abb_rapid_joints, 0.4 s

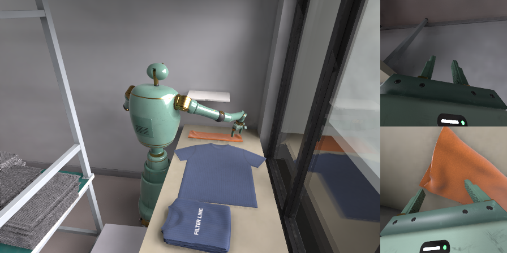R joints 54 47 -38 37 97 -93 -59, 510 -545 832, 7 15 -99, -91 42 0, 98. L joints 38 44 -81 128 53 -105 116, 318 159 813, 31 1 -95, -2 100 0, 39. Torso joints 363. Base. Camera -1313 -992 1877, 79 40 -47, 46 -89 1
T_ROB_R: MoveAbsJ [53.8,46.7,-37.7,36.6,96.6,-93.4,-59.1], vmax, fine, tool0;
T_ROB_R: g_MoveTo 97.6;
T_ROB_L: MoveAbsJ [37.8,44.2,-80.6,128.0,53.5,-104.8,115.7], vmax, fine, tool0;
T_ROB_L: g_MoveTo 39.4;
Set_torso [363.2];
Set_base [0.0,0.0,0.0];

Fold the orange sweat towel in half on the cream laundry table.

T_ROB_R: MoveAbsJ [41.5,58.5,-33.7,61.5,104.7,-92.2,-39.5], vmax, fine, tool0;
T_ROB_R: g_MoveTo 87.5;
T_ROB_L: MoveAbsJ [37.8,44.2,-80.6,128.0,53.4,-104.7,115.7], vmax, fine, tool0;
Set_base [0.2,0.1,0.0];
